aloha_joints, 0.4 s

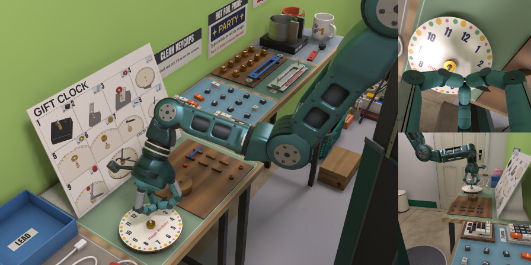R joints 48 17 83 38 -87 108, 410 -261 54, 0 0 -100, -90 -44 0, 6, tips 0 -11 136, 10 5 137, -11 6 137. Torso joints 815. Base. Camera 674 491 852, -36 -72 -59, -89 45 0
[0.829, 0.290, 1.443, 0.664, -1.515, 1.891, 0.04, 0.000, -0.011, 0.136, 0.010, 0.005, 0.137, -0.011, 0.006, 0.137, 0.815, 0.000, 0.000, 0.000]

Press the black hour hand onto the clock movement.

[0.768, 0.300, 1.435, 0.656, -1.477, 1.940, 0.00, 0.000, 0.001, 0.126, -0.006, -0.004, 0.122, 0.005, -0.003, 0.123, 0.815, 0.000, 0.000, 0.000]
